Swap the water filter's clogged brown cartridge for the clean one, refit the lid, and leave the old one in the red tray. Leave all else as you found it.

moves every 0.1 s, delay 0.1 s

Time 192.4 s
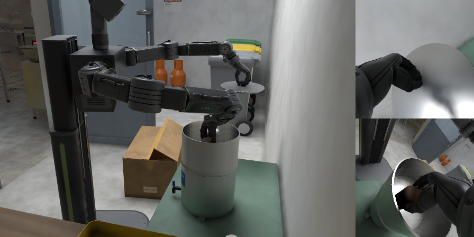C520 R527618504500600500464500593048t513510605i519571605m503570606r490563602l477563592e474558450 L583596634500600500403500526018t513476604i517445605m504447604r490451602l477449592e488557657

R498500499500560499500t501492499i500506500m500506500r500510500l500510500
R498500500500564499500t500494500i499505500m500503500l500508500
R498499500501563499500t499497500i499503500m500500499e472490485
R498499501501560499500t499501500i499499500m500498500l500502499e480494490
R498500502501558499500i500497500m500499500e488507493
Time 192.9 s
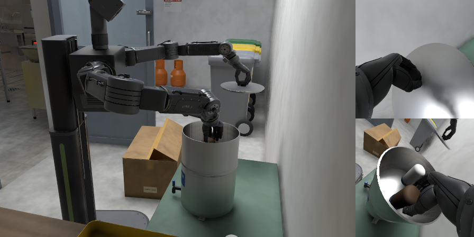C520 R527618503499600498547502588059t513504605i518577605m503574605r490573603l477573592e459555441 L583596633500600500403500526018t512476604i518445605m504447605r490451602l477449592e488557657

R498500502501559499500i500497500
R499500501501565498500l500501500 Lt502482494
R500499500500569497500
R501499501500571497500l500499501e542494526
R500500503499571499500l500499500e555471542
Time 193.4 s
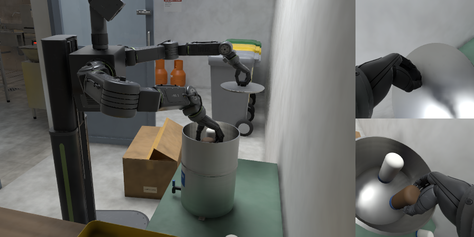C520 R526618504498600500599502513055t513505604i518574605m503573605r490573602l477576591e460557440 L583596633500600500403500526018t512476604i518445605m504447605r490451602l477449592e488557657

R500501503499571500500e560440563
R500501499497571499500e555424580
R500500495496572499500l499502499e544433587
R499499495496559499500e530456572
R499498497497536499500e516479544
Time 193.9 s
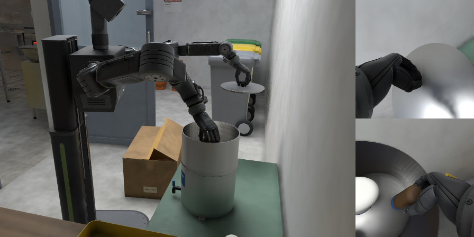C520 R526620505499600502557502418055t513505604i518573605m503573605r490573602l478572593e482535466 L583596634500600500403500526018t512476604i518445605m504447605r490451602l477449592e488557657

R499499498498515500500
hold
hold
hold
hold
